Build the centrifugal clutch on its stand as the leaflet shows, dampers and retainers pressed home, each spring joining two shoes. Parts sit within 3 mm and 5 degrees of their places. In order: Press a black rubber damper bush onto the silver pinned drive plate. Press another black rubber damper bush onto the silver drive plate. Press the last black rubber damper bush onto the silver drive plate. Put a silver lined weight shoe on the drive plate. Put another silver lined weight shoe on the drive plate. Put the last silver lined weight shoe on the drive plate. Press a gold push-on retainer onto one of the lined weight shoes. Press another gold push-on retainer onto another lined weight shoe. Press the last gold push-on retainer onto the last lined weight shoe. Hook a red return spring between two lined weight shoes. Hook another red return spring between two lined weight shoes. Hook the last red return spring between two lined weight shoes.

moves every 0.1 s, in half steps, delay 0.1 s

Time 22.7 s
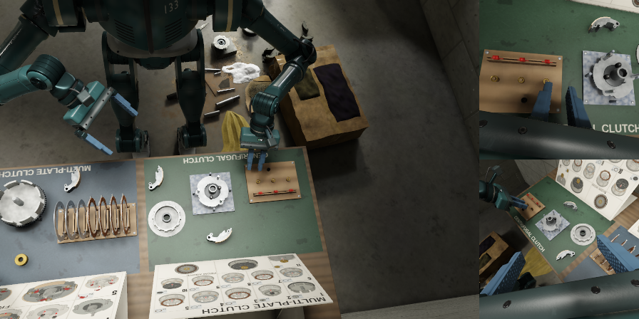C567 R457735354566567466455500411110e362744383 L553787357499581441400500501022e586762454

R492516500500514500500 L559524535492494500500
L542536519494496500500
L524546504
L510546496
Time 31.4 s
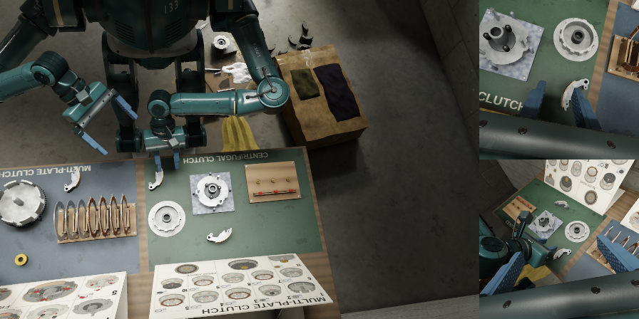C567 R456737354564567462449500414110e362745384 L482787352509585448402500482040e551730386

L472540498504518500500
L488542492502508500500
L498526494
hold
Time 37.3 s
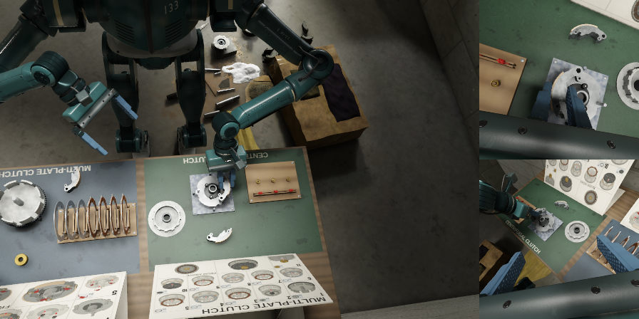C567 R456737353564567462449500414110e362745384 L527790340511587451402500478023e582727409

L500512500
L500510500e498500498
L498510500e498500498
L498510500e498502498
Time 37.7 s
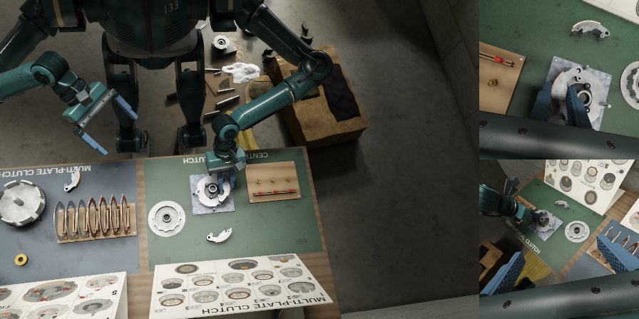C567 R456737353564567462449500414110e362745384 L527793340511587451402500478023e582728409

L498510502500498500500e498506498
L498510500500496500510e498502496
L498506500500498500506e500498498
hold
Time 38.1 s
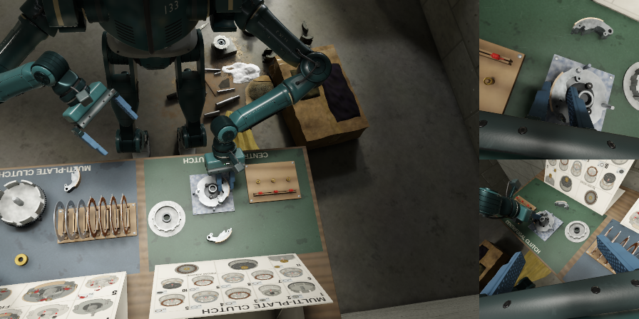C567 R456737354564567462449500414110e362745384 L527795340512587451403500476030e581729408

hold
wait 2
L502474498500502500500
L502450494498506500511
L502454480496518498500
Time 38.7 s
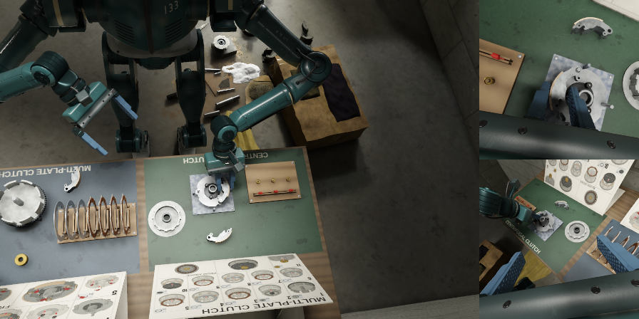C567 R456737353564567462449500414110e362745384 L527793340511587451403500477029e582728408

L501476468494528498500
L501492462494534500500
L501498462494536500500
L501498464492534500500
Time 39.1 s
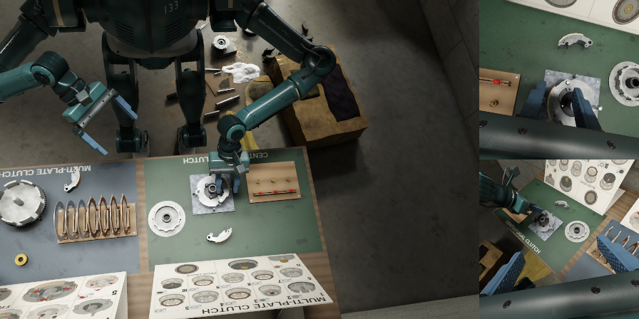C567 R456737353564567462449500414110e362745384 L527786334502585447400500496040e583725410

L501500464492534502500
L503500464494536502500
L503500464494536502500
L501498464492534502500e496494494
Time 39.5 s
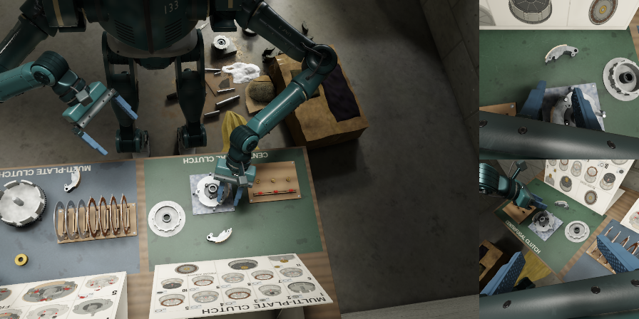C567 R456737353564567462449500414110e362745384 L528786326487582445403499523040e584725411

L501498464492534502500
L503498464492536502500
L503502464494536502500
L501504462494534502500
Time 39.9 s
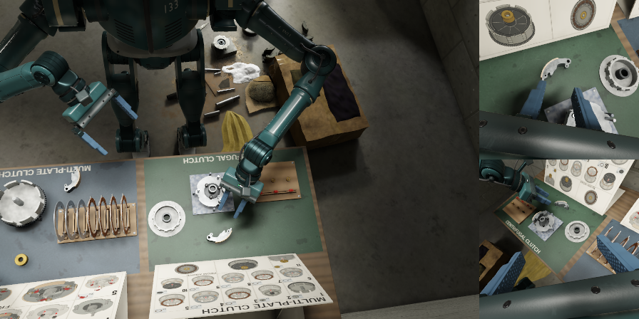C567 R456737354564567462449500414110e361745385 L528786318470579446412499548040e583725410

L501506462492534504500
L499518462494534504500
L497530464494532502500
L492540472496522502500
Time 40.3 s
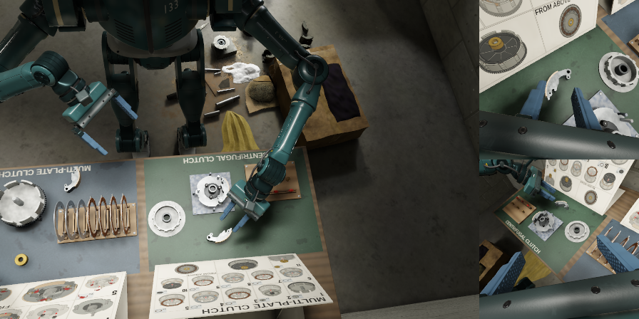C567 R456737354564567462449500414110e361745385 L529788309455576453427499569040e578732405

L490542482498510502500
L494526492
hold
L502500500
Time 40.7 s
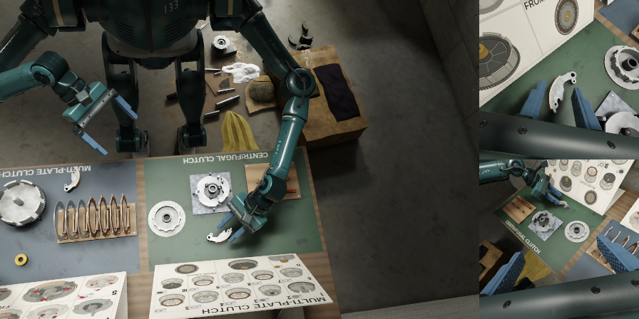C567 R456737353564567462449500414110e361745385 L527796305448574457435499576040e572738400

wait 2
L500500500
L498506498500502500500
L492518492
L490526492500502500500
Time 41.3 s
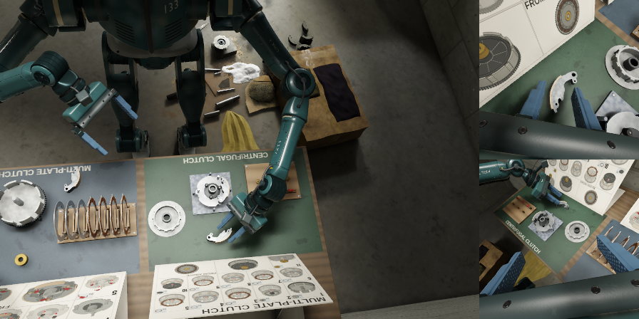C567 R456737354564567462449500414110e361745385 L527797305449574457436500576040e571739400

L494526496
L500516500
L500506500
hold
